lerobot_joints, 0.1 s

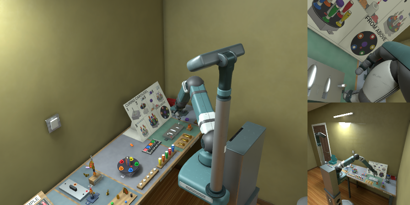R joints 39 55 85 0 -25, 585 -420 109, -9 -24 -97, 94 -33 -1, 23, tips 15 20 124, 15 73 125, 6 43 74. Torso joints 718. Base. Camera -490 1045 1317, 57 -65 -51, -77 -64 -4
{"j1.pos": 38.6, "j2.pos": 55.1, "j3.pos": 85.4, "j4.pos": 0.4, "j5.pos": -24.6, "grip.pos": 24, "thumb_x.pos": 15.5, "thumb_y.pos": 20.4, "thumb_z.pos": 124.2, "index_x.pos": 15.2, "index_y.pos": 72.9, "index_z.pos": 125.2, "middle_x.pos": 6.4, "middle_y.pos": 43.2, "middle_z.pos": 74.4, "t1.pos": 717.7, "forward.pos": 0.0, "left.pos": 0.0, "turn_left.pos": 0.0}

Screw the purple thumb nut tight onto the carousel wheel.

{"j1.pos": 41.7, "j2.pos": 60.8, "j3.pos": 76.5, "j4.pos": 1.5, "j5.pos": -31.0, "grip.pos": 24, "thumb_x.pos": 15.6, "thumb_y.pos": 20.1, "thumb_z.pos": 124.2, "index_x.pos": 15.1, "index_y.pos": 73.0, "index_z.pos": 125.2, "middle_x.pos": 6.4, "middle_y.pos": 43.1, "middle_z.pos": 74.5, "t1.pos": 717.7, "forward.pos": 0.0, "left.pos": 0.0, "turn_left.pos": 0.0}
